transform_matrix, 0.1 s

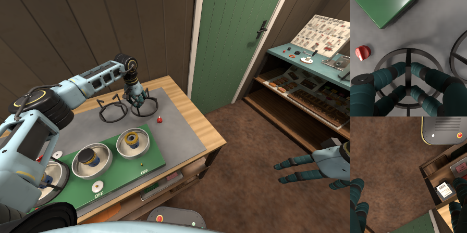R 275 -348 219, -1 0 -100, 0 100 0, 112, tips 19 -66 131, 19 66 131, -19 66 131, -19 -66 131. L 597 259 124, -1 0 -100, 9 100 0, 1, tips 18 8 130, 19 -9 130, -19 -9 130, -19 8 131. Base. Camera 131 8 611, 63 7 -77, 11 -99 0
right matrix: -1.000 0.000 -0.007 0.275 0.000 1.000 0.001 -0.348 0.007 0.001 -1.000 0.219; gripper: 0.112; thumb: 0.019 -0.066 0.131; index: 0.019 0.066 0.131; middle: -0.019 0.066 0.131; ring: -0.019 -0.066 0.131
left matrix: -0.996 0.092 -0.007 0.597 0.092 0.996 0.000 0.259 0.007 -0.001 -1.000 0.124; gripper: 0.001; thumb: 0.018 0.008 0.130; index: 0.019 -0.009 0.130; middle: -0.019 -0.009 0.130; ring: -0.019 0.008 0.131
base: 0.000 0.000 0.000

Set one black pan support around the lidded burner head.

right matrix: -1.000 0.000 -0.005 0.274 0.000 1.000 0.000 -0.349 0.005 0.000 -1.000 0.219
left matrix: -0.965 0.261 0.002 0.567 0.261 0.965 -0.002 0.278 -0.002 -0.002 -1.000 0.175; gripper: 0.000; thumb: 0.018 -0.019 0.113; index: 0.019 0.029 0.101; middle: -0.019 0.029 0.101; ring: -0.019 -0.031 0.099
base: 0.000 0.000 -0.001
